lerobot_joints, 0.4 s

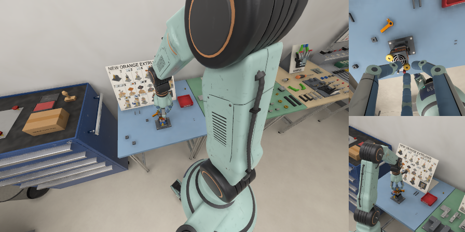R joints 7 10 122 1 41 149, 376 -46 145, 0 0 -100, -92 -40 0, 24, tips 0 -20 146, 17 10 146, -17 10 146. Torso joints 287. Base. Camera 28 164 678, 45 -36 -82, -63 -77 0
{"j1.pos": 6.8, "j2.pos": 9.5, "j3.pos": 122.3, "j4.pos": 1.1, "j5.pos": 41.0, "j6.pos": 148.7, "grip.pos": 17, "thumb_x.pos": 0.0, "thumb_y.pos": -19.8, "thumb_z.pos": 146.2, "index_x.pos": 17.1, "index_y.pos": 9.9, "index_z.pos": 146.4, "middle_x.pos": -17.1, "middle_y.pos": 9.9, "middle_z.pos": 146.4, "t1.pos": 287.1, "forward.pos": 0.0, "left.pos": 0.0, "turn_left.pos": 0.0}

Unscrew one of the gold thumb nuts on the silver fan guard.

{"j1.pos": 6.8, "j2.pos": 10.2, "j3.pos": 122.6, "j4.pos": 1.1, "j5.pos": 39.9, "j6.pos": 148.7, "grip.pos": 17, "thumb_x.pos": 0.0, "thumb_y.pos": -20.1, "thumb_z.pos": 146.8, "index_x.pos": 16.8, "index_y.pos": 9.5, "index_z.pos": 147.1, "middle_x.pos": -16.8, "middle_y.pos": 9.4, "middle_z.pos": 147.1, "t1.pos": 287.1, "forward.pos": -0.1, "left.pos": 0.1, "turn_left.pos": 0.0}
